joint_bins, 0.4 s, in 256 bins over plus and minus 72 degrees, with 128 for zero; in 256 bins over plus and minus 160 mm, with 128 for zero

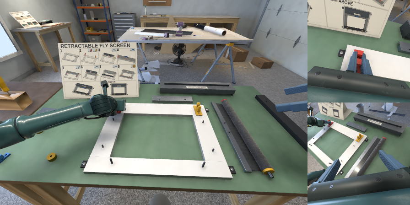R joints 14 65 21 111 -80 86 -23, 438 -364 225, 53 55 -65, 71 -70 -1, 110. L joints 66 44 -79 100 -155 61 69, 620 197 39, 78 0 -62, 0 -100 0, 11. Torso joints 367. Base. Head 2 38. Camera 116 3 448, 79 3 -61, 4 -100 0

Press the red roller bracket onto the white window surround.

128 128 128 128 128 128 128 255 128 128 128 128 128 128 128 70 128 128 128 128 128 128
